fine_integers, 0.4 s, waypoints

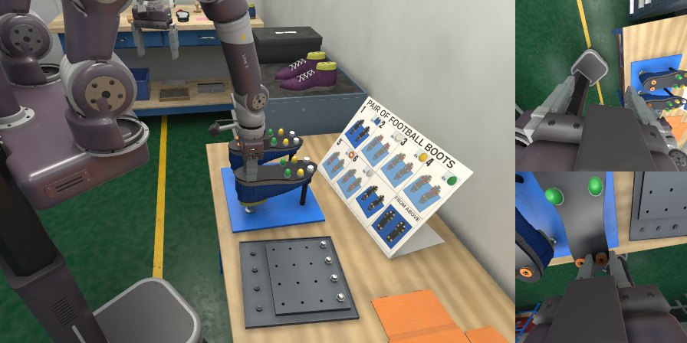R 358 -263 174, 0 0 -100, -57 -82 0, 30. L 371 138 390, 0 0 -100, 57 -82 0, 94. Base. Camera -140 -749 724, 58 53 -62, 69 -72 3
35778,-26269,17394,29953,-9443,11,2961,37070,13800,39040,29973,9410,-11,9400,0,0,0

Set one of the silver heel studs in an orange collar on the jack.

36163,-28192,20914,30233,-8519,15,2961,37021,13824,39063,29964,9406,9,9400,12,-2,2
